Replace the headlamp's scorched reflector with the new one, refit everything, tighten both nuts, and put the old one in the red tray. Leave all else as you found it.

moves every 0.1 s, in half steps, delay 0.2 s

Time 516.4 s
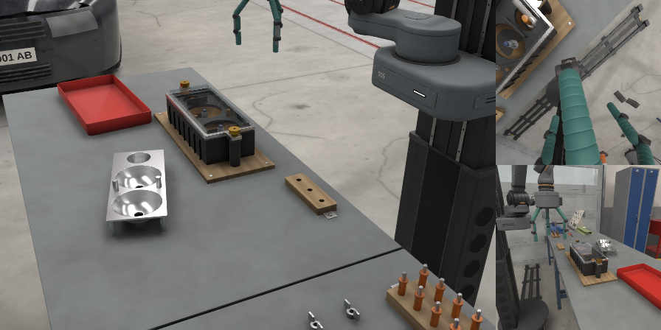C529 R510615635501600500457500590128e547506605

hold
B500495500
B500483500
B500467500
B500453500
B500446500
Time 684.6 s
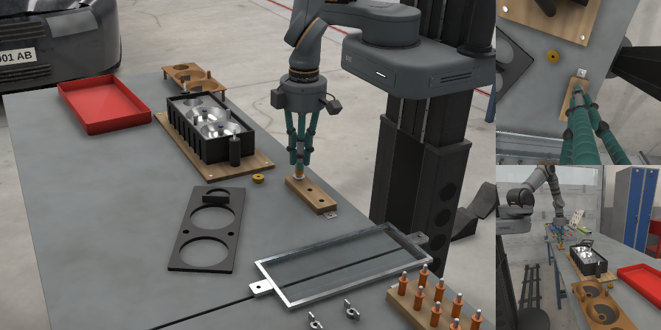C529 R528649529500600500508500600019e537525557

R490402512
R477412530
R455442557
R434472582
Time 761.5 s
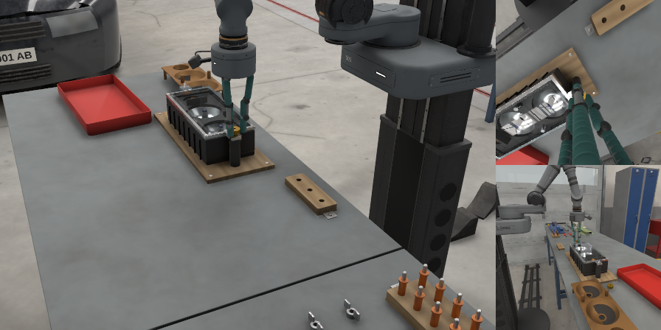C529 R491639550500600500560500420028e514511556

hold
hold
R503474501
R500452504500496500509
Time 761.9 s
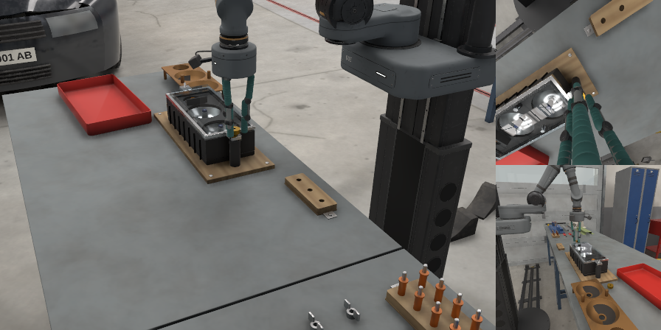C529 R491639550500600500559500420031e514511556

R492452518500482500500
R482470537502466499500
R462488565502456499500
R448498590500450500500
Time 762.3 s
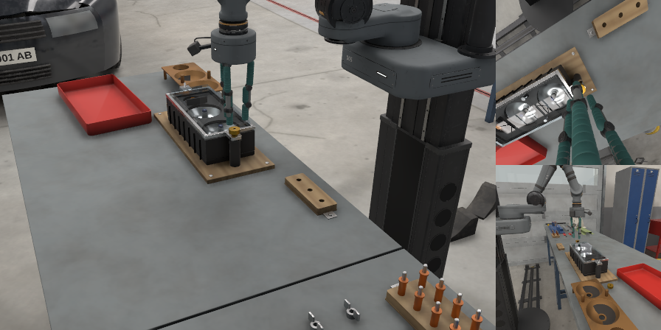C529 R489631554500600500569500428040e520507561

R444500606500444500500
R440500614500442500500
R438500615500440500500
R437500613501440502500
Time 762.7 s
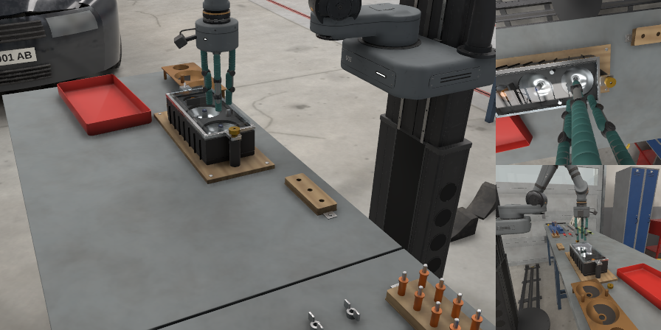C529 R477630575500600500592500461040e512509577

R437500613501440502500
R438500615501440502500
R438500615501440502500
R438500615501440502500
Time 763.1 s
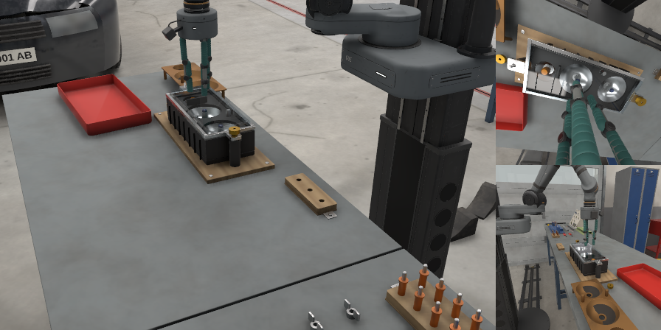C529 R464630600501600499600500505040e503513595

R439500612501440502500
R439500612501440502500
R437500613501440502500
R439506610501440502500
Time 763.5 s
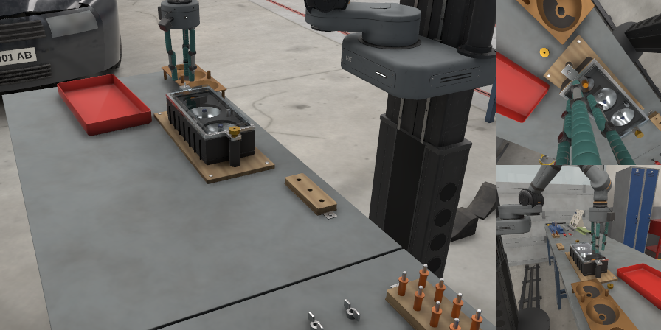C529 R451630625501600499588500548040e496522612

R449526592501438504500
R459552568501438504500
R475582537501438504500
R488600513501442504500
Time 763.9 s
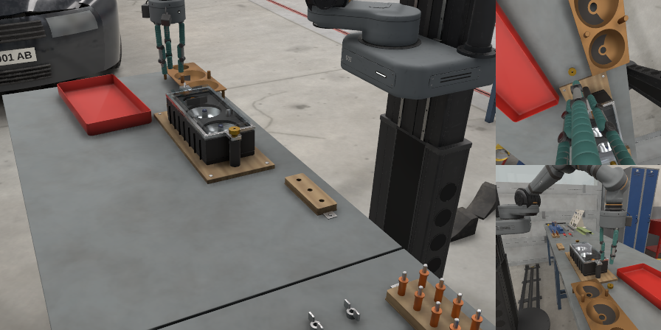C529 R440636645501600499558500582040e489538626

R494586502503456503500
R495558498503470503500
R497528497501484502500
hold
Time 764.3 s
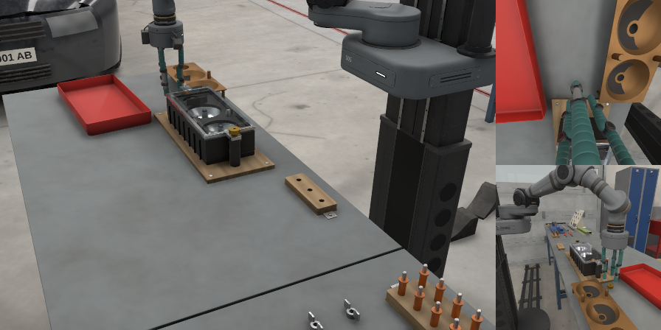C529 R439654647501600500527500596040e485549628

hold
hold
hold
hold
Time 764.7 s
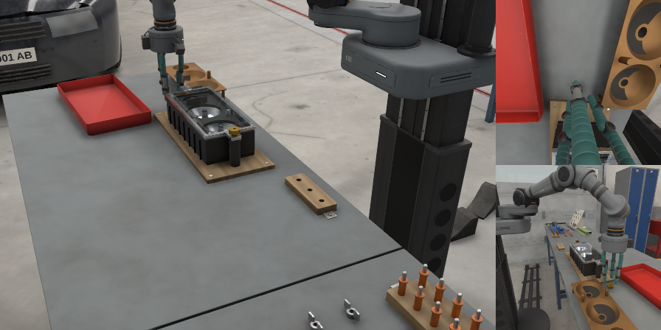C529 R439655647500600500525500597040e485550628

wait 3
R499518498
R499534498
R499538498
R500532500
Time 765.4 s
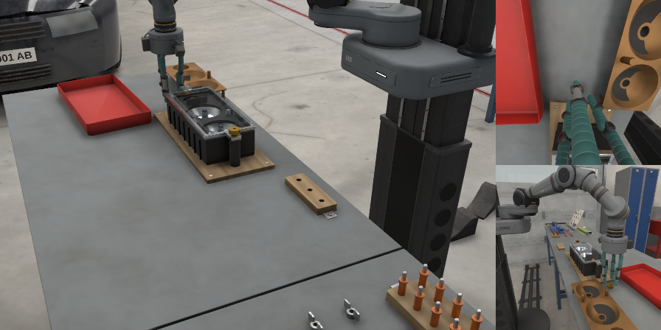C529 R439659647500600500525500597040e484553628

R500518500
hold
hold
R500500500500500500477
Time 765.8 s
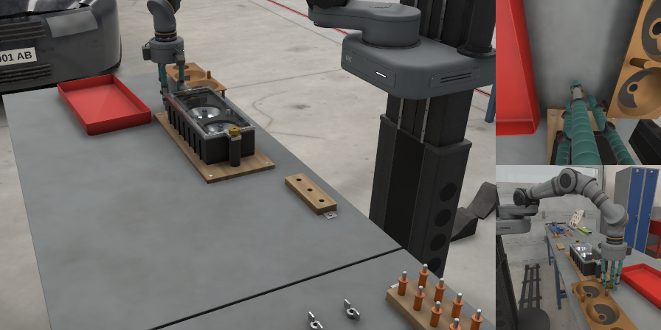C529 R439663647500600500525500597040e484556629

hold
hold
hold
hold
hold
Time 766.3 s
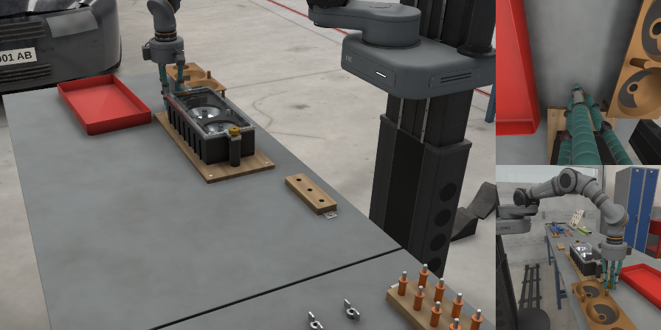C529 R439663647500600500525500597026e484556629

hold
hold
hold
hold
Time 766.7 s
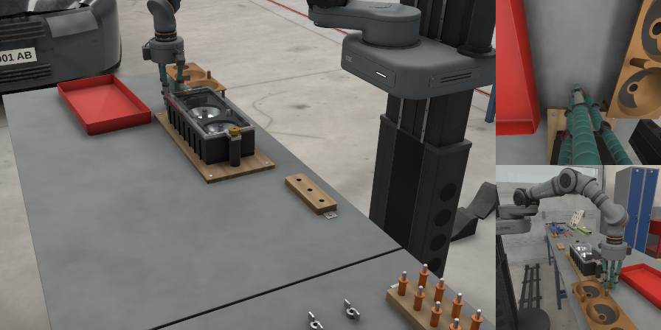C529 R439663647500600500525500597025e484556629

R500474500501482502500
R500448500501460502500
R502428499500434500500
R502422499499414498500
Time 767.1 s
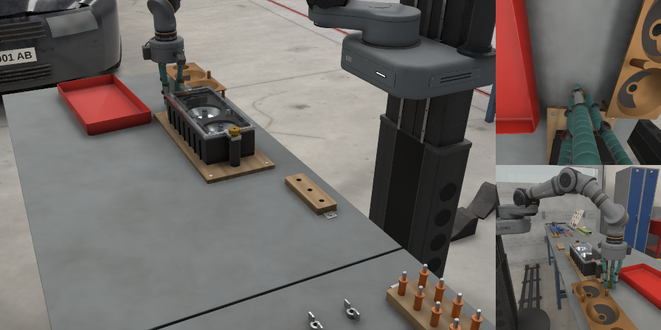C529 R438659647499600500516500599025e485551628

R500418500499404498500
R502420499501404497500
R506426493502404499500
R510436488500404500500
